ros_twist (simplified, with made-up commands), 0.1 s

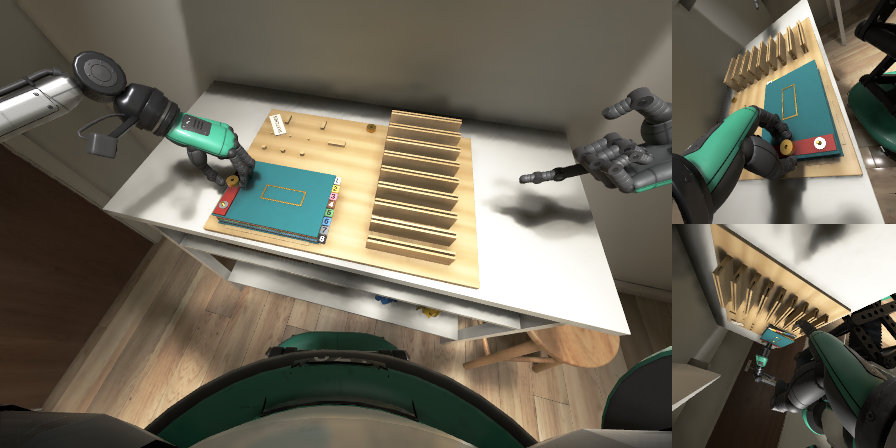R 401 -306 238, 32 91 27, -7 31 -95, 56, tips 17 21 106, 26 143 97, 6 40 64, -10 38 59, -21 38 54. L 447 223 68, -1 1 -100, -13 99 1, 28, tips 16 -25 124, 25 -68 126, 6 -69 126, -10 -42 58, -22 -41 53. Base. Head 1 52. Camera 131 2 447, 50 1 -87, 2 -100 0

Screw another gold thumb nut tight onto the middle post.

right_twist: {linear: {x: 0.000, y: 0.000, z: 0.000}, angular: {x: 0.00, y: 0.00, z: 0.00}}
right_gripper: {position: 0.056}
right_thumb: {thumb_x: 0.000, thumb_y: 0.000, thumb_z: 0.000}
right_index: {index_x: 0.000, index_y: 0.000, index_z: 0.000}
right_middle: {middle_x: 0.000, middle_y: 0.000, middle_z: 0.000}
right_ring: {ring_x: 0.000, ring_y: 0.000, ring_z: 0.000}
right_little: {little_x: 0.000, little_y: 0.000, little_z: 0.000}
left_twist: {linear: {x: 0.000, y: 0.000, z: 0.000}, angular: {x: -0.01, y: -0.01, z: 1.71}}
left_gripper: {position: 0.028}
left_thumb: {thumb_x: 0.000, thumb_y: 0.000, thumb_z: 0.000}
left_index: {index_x: 0.000, index_y: 0.000, index_z: 0.000}
left_middle: {middle_x: 0.000, middle_y: 0.000, middle_z: 0.000}
left_ring: {ring_x: 0.000, ring_y: 0.009, ring_z: 0.021}
left_little: {little_x: -0.001, little_y: 0.002, little_z: 0.012}
cmd_vel: {linear: {x: 0.000, y: 0.000}, angular: {z: 0.00}}
head: {pan: 0.00, tilt: 0.00}
